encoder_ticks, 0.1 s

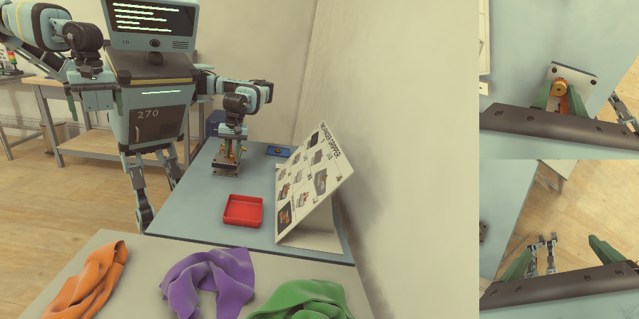R joints 11 135 35 115 133 -81 42, 407 -288 293, 0 0 -100, 0 -100 0, 110. L joints 119 34 -89 100 91 -91 27, 510 142 103, 0 0 -100, -63 -77 0, 32. Torso joints 388. Base. Camera 1234 -396 531, -70 56 -45, 60 80 7
2175,3581,2442,3352,3558,1124,2524,110,3400,2433,1040,3189,3081,1008,2358,32,388,0,0,2048

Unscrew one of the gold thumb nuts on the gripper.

2175,3581,2442,3352,3558,1124,2524,110,3401,2433,1038,3191,3081,1009,2059,32,388,0,0,2048
